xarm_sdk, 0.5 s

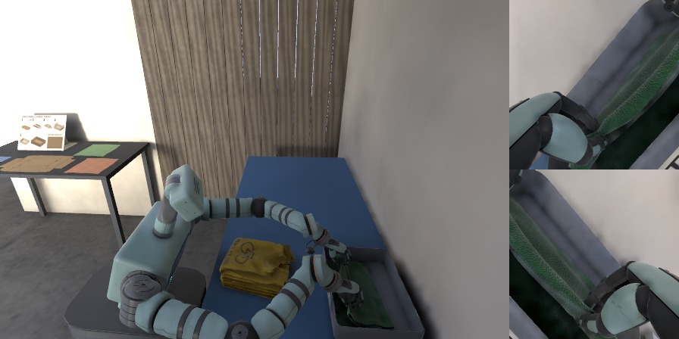R 754 -92 64, 18 0 -98, 98 6 18, 1, tips 10 29 105, 17 43 103, 3 43 102. L 753 89 61, 19 0 -98, -98 8 -19, 3, tips 14 -38 102, 16 -53 104, 4 -54 104. Base. Camera 523 -778 848, -9 90 -42, 100 9 -2
right.set_servo_cartesian([754.3, -92.0, 64.1, 169.5, 0.6, 93.3])
right.set_gripper_position(14)
right.move_thumb(9.6, 29.3, 104.6)
right.move_index(17.1, 43.0, 102.7)
right.move_middle(2.7, 43.4, 102.1)
left.set_servo_cartesian([752.7, 88.6, 61.1, -169.1, 0.9, -94.4])
left.set_gripper_position(32)
left.move_thumb(14.1, -37.7, 101.6)
left.move_index(16.2, -52.7, 104.2)
left.move_middle(3.6, -54.1, 104.2)
base.move(0.0, 0.0, 0.0)

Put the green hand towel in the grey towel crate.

right.set_servo_cartesian([750.7, -92.6, 64.0, 170.0, 0.7, 93.3])
right.set_gripper_position(0)
right.move_thumb(10.6, 36.7, 102.8)
right.move_index(16.8, 38.0, 100.4)
right.move_middle(3.5, 38.5, 99.0)
left.set_servo_cartesian([751.3, 88.4, 61.3, -169.8, 0.8, -94.5])
left.set_gripper_position(0)
left.move_thumb(17.8, -64.7, 85.6)
left.move_index(16.2, -32.7, 95.2)
left.move_middle(3.7, -44.5, 100.0)
base.move(0.0, -0.1, 0.0)
